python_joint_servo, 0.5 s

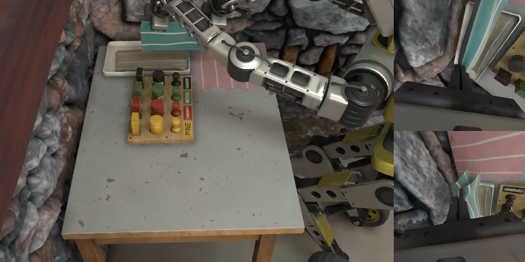R joints 114 -20 -108 39 -94 91 16, 583 57 195, 51 -34 -79, -46 67 -59, 3. L joints 97 14 -71 29 84 -68 -126, 730 158 195, 56 -30 -77, -45 67 -59, 2. Torso joints 231. Base. Camera -52 1102 1004, 37 -57 -74, -84 -54 0
right.servo_j([1.987, -0.355, -1.889, 0.676, -1.634, 1.595, 0.282])
right.gripper.move(0.003)
left.servo_j([1.701, 0.236, -1.232, 0.514, 1.468, -1.191, -2.193])
left.gripper.move(0.002)
torso.move(0.231)
base.move(0.000, 0.000, 0.000)

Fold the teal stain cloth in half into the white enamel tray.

right.servo_j([1.982, -0.360, -1.891, 0.662, -1.635, 1.594, 0.273])
right.gripper.move(0.005)
left.servo_j([1.701, 0.223, -1.230, 0.483, 1.471, -1.188, -2.211])
left.gripper.move(0.001)
base.move(0.022, 0.000, 0.000)
